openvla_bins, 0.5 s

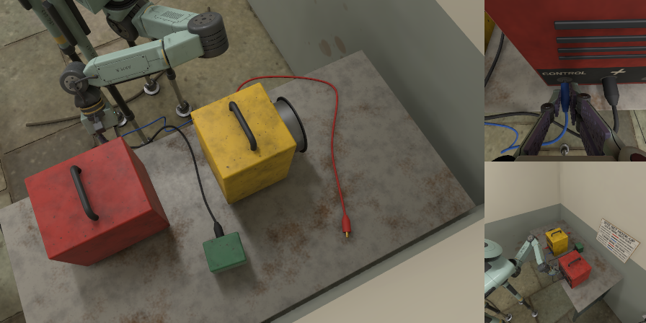R -368 -29 1096, 25 76 59, -91 40 -13, 15. Base. Camera 1082, -1 -35 -94

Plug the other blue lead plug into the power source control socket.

132 137 125 128 128 128 0 128 128 128
